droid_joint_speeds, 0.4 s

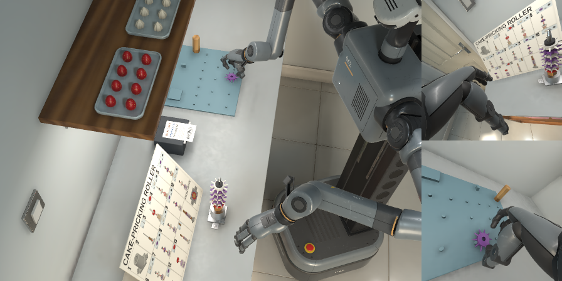R joints 50 101 -117 124 10 -56 151, 344 -491 843, 2 0 -100, 40 -92 1, 25, tips 17 18 108, 26 74 109, 6 44 74, -13 40 66. L joints 22 93 -35 131 50 -54 61, 530 300 1049, 1 0 -100, -100 0 -1, 96, tips 17 13 122, 29 -106 123, 6 -107 125, -18 -107 121. Torso joints 736. Base. Camera 841 835 2437, -16 -53 -83, -96 28 1

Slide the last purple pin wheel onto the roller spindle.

[-0.01, -0.02, 0.00, -0.02, 0.00, 0.01, 0.01, 0.75, 0.000, 0.000, 0.000, 0.000, 0.000, 0.000, 0.000, 0.000, 0.000, 0.000, 0.000, 0.000, 0.01, -0.02, -0.01, -0.01, 0.00, -0.01, -0.01, 0.00, 0.000, 0.000, 0.000, 0.000, 0.000, 0.000, 0.000, 0.000, 0.000, 0.000, 0.000, 0.000, 0.000, 0.000, 0.000, 0.000]
